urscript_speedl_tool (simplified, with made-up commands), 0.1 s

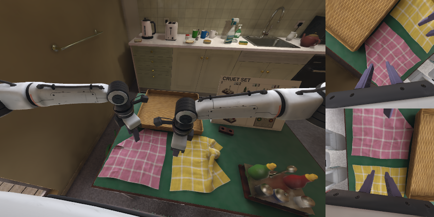R 63 489 216, -2 100 0, 24 0 97, 38. L -141 472 277, 0 100 0, 67 0 -74, 46. Base. Head 9 46. Camera 594, 0 72 70, 100 0 0

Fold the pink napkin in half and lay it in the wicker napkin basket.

right: speedl(in_tool([0.186, -0.007, 0.095, 0.07, -0.08, -0.22]), a=5)
right: rq_move(180)
left: speedl(in_tool([-0.021, -0.080, 0.195, -0.05, -0.04, 0.23]), a=5)
left: rq_move(164)
set_base([0.000, 0.000, 0.00])
set_head([0.00, 0.00])
